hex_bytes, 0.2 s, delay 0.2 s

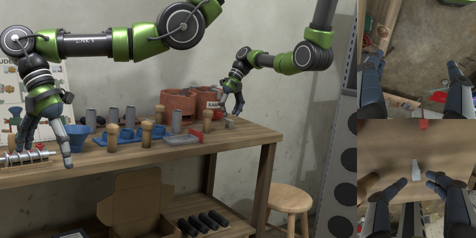R 249 385 1583, 4 100 3, 83 -5 56, 37, tips 0 -28 146, 12 27 146, -12 27 147. L -270 320 807, 0 100 0, 84 0 -55, 126, tips 0 75 145, 12 -74 147, -12 -74 147. Base. Camera 457, 2 26 96, 100 -8 0

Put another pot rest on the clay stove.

7F97F98A9800800800BEA8008447FF8007C87F88007C87F8800800800800800800000800800800800800800800800800800800800
